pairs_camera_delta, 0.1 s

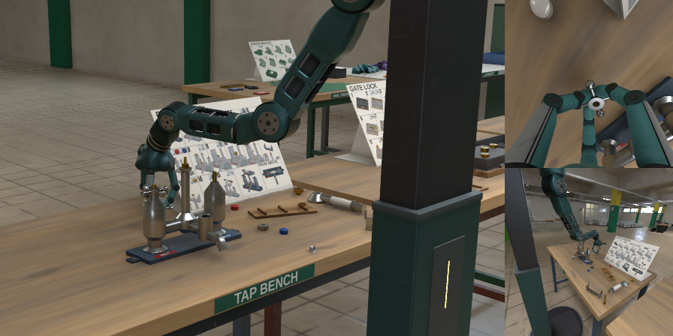R -242 92 1919, -1 97 23, 76 16 -63, 14, tips 0 -5 151, 16 9 152, -19 11 152. Base. Camera 1465, 1 -97 -24

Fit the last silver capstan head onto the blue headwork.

position x=+23 y=-36 z=-26 rotation rx=-0.4 ry=+10.0 rz=+1.5 grip=-14 thumb thumb_x=+0 thumb_y=+8 thumb_z=-5 index index_x=-16 index_y=-9 index_z=-9 middle middle_x=+15 middle_y=-8 middle_z=-7 | base forward=+0 left=+0 turn_left=+0.0
